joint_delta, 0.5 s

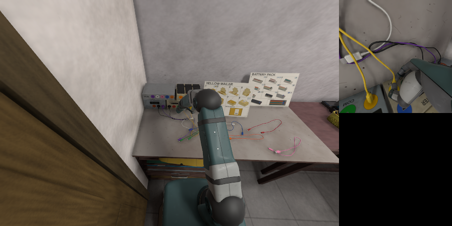R joints -10 51 88 6 -114, 740 80 39, 75 -43 -51, -4 73 -68, 0, tips 17 36 106, 19 57 108, 6 44 63. Torso joints 625. Base. Camera 19 176 757, 68 3 -74, 4 -100 0

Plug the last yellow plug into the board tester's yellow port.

R502516468516499500t503518489i503482487m500500500 B500500500
